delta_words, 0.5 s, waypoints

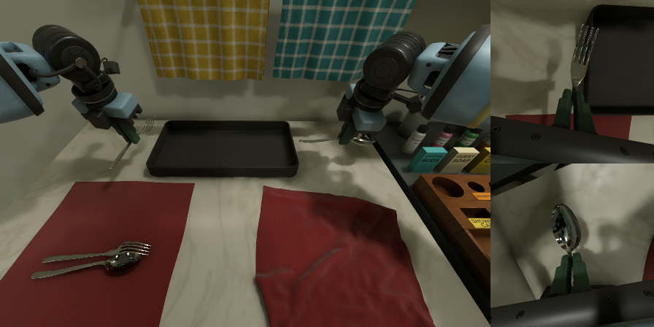R 248 328 419, 1 97 25, -3 25 -97, 5. L -278 318 409, 5 98 20, 98 0 -21, 6. Base. Head 0 45. Camera 1206, 0 71 71, 100 0 0

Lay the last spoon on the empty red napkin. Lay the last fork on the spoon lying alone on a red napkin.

R left 70 up 17 near 97 tipnear 2 cw 3 tipleft 1 close 5 L right 28 up 13 near 87 cw 35 close 6 B500500500
